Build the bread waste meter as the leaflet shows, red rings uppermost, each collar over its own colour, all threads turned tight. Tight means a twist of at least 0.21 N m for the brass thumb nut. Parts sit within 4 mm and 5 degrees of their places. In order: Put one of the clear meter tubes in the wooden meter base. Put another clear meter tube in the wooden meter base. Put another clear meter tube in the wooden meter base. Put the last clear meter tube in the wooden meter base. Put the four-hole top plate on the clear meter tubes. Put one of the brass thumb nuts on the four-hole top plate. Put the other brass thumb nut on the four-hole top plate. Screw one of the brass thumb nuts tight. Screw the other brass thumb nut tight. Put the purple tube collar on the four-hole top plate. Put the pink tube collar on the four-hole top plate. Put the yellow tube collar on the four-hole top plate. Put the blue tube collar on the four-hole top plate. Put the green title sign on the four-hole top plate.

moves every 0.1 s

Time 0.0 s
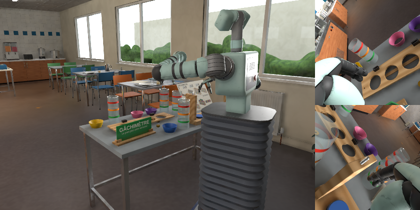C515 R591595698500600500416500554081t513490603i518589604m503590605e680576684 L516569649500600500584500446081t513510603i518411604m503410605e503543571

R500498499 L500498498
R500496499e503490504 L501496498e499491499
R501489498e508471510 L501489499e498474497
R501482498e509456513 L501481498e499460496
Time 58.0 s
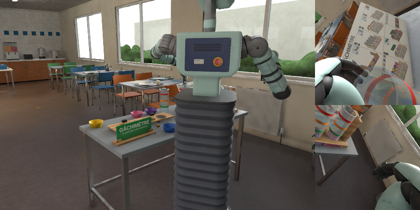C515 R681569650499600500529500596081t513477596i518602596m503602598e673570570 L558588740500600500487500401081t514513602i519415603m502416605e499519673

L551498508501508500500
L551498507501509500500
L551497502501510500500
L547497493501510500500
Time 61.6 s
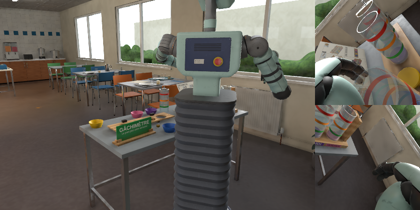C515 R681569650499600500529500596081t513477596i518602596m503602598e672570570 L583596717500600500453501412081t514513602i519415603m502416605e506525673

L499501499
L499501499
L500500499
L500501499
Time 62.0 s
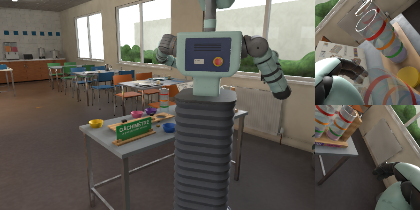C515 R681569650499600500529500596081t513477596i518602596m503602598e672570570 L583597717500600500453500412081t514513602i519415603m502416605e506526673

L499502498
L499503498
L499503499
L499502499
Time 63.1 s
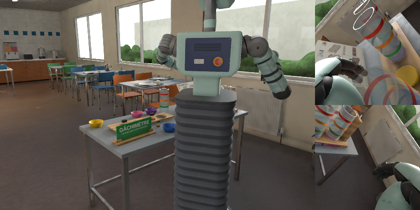C515 R681569650499600500529500596081t513477596i518602596m503602598e672570570 L583600717500600500453501412081t514515602i519413603m502414604e507528672

L498495500t500501499i500498500m500498500e501494502
L495481500500499500500t500502499i500497500m500496500
L489469500500498500500t499505497i500491497m501492498
L473476501500496500500t499508496i499489495m501488495
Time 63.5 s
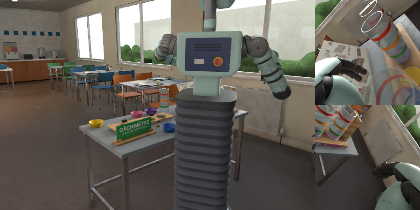C515 R681569650499600500529500596081t513477596i518602596m503602598e672570570 L581593717500600501454501411081t514517600i519408602m502409604e503523673

L456489504500493500500t499508495i499489494m501489494
L449497505499491500500t502503497i499494496
L447499505499491500500t501500498
L447499505500491500500t499499500e466489489
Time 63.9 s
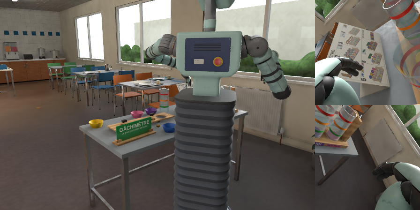C515 R681569650499600500529500596081t513477596i518602596m503602598e672570570 L557590720501600501467501406081t515523596i518398596m503399598e487519670

L448499505500491501500
L449499504499490501500
L449498504500490500500
L449498505500491500500
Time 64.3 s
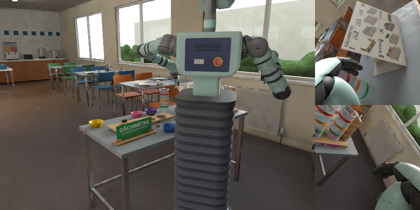C515 R681569650499600500529500596081t513477596i518602596m503602598e673570570 L534590722501600501481501402081t513523597i518398596m503398598e474515663

L449499504500491501500
L449499504500491501500
L449499505500491500500
L449499505500491500500e484489486
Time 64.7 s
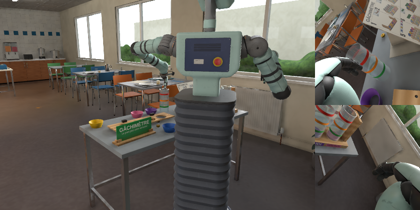C515 R681569650499600500529500596081t513477596i518602596m503602598e673570570 L511590724500600500495500400081t513523597i518398596m503398598e464511655

L449498504500491500500e485488486
L449498505500491500500e487490487
L449500504500491501500
L450498504500491501500
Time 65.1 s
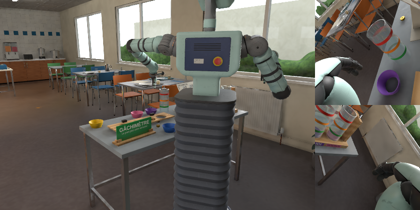C515 R681569650499600500529500596081t513477596i518602596m503602598e672569570 L488590725500600500509500400081t513523597i518398596m503398598e458507649

L450498504500491500500
L449498504500490500500
L449498505500490501500
L450498505500491501500
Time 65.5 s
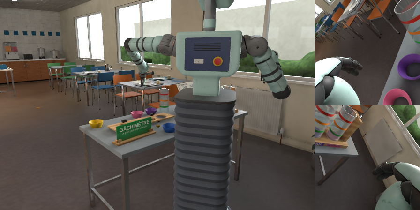C515 R681569650499600500529500596081t513477596i518602596m503602598e672569570 L468590727500600500522500402081t513523597i518398596m503398598e455505646

L450499504500491500500
L449498504500491500500
L451497504501491501500
L459498504501493501500
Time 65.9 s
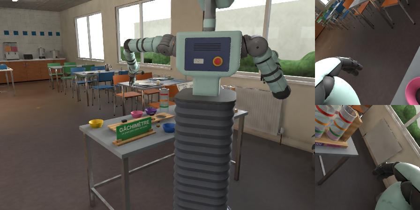C515 R681569650499600500529500596081t513477596i518602596m503602598e672569570 L443590729500600500536500407081t513523597i518398596m503398598e454507645

L468499503500494501500
L482498501
hold
hold
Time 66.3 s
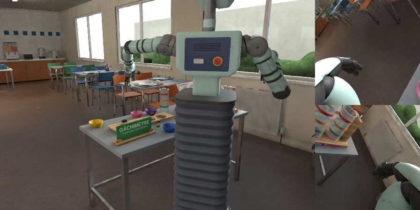C515 R681569650499600500529500596081t513477596i518602596m503602598e672569570 L436590730500600500540500408081t513523597i518398596m503398598e455509646

hold
hold
hold
L502498499
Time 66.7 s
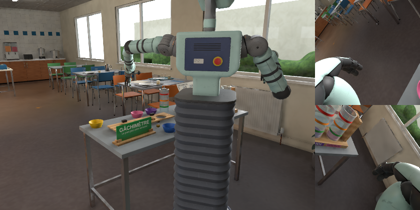C515 R681569650499600500529500596081t513477596i518602596m503602598e672569570 L436590730499600500540500408081t513523597i518398596m503398598e455509646

hold
hold
hold
B504499495
B514496483
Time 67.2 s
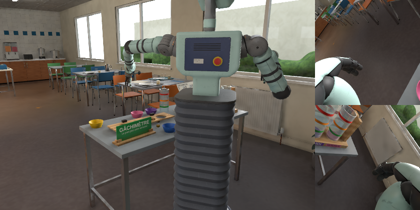C515 R681568649499600500530500596081t513477596i518602596m503602598e673569570 L438590731500600500539500408081t513523597i518398596m503398598e456509647

B528492466
B540488452
B547485443
B550483439
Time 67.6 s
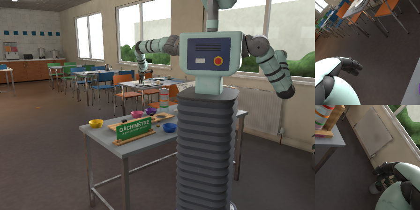C515 R700568647499600500542500591081t513477596i518602596m503602598e680569570 L469590762500600500526500403081t513523597i518398596m503398598e476509676

B548484442
B540487450
B528492464
B514496482
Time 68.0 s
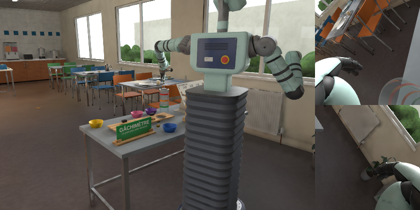C515 R722570644498600500555501583081t513477596i518602596m503602598e688569567 L512591791499600499511499401081t513523597i518398596m503398598e502508703

hold
hold
hold
hold
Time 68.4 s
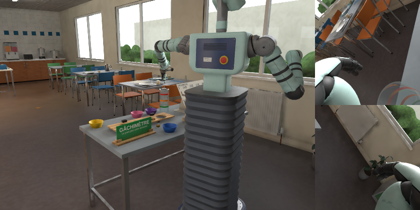C515 R720568641500600501556499583081t513477596i518602596m503602598e689569567 L511590790500600500511500401081t513523597i518398596m503398598e504509705

L506500503
hold
hold
hold
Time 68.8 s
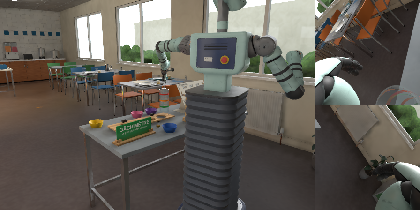C515 R722569643499600500556501583081t513477596i518602596m503602598e689569568 L513590792499600500511500401081t513523597i518398596m503398598e505509705

hold
L498501497500493500500
L499505497500486500500
L501507497501484499500
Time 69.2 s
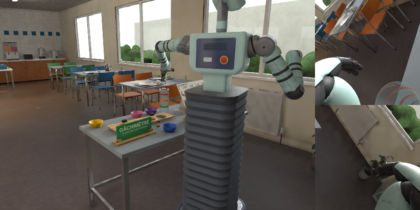C515 R721569642499600500556500583081t513477596i518602596m503602598e689569568 L511592790500600500521500402081t513523597i518398596m503398598e505509706

L500509496501485500500
L499513496500488500500
L499517496500492500500
L499511497
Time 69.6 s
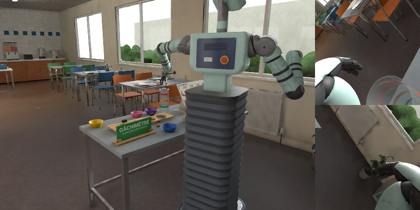C515 R722569642499600500556500583081t513477596i518602596m503602598e689569568 L511597789500600500538500407081t513523597i518398596m503398598e508513707

L500502499500499500500
L500498499
hold
L500500499
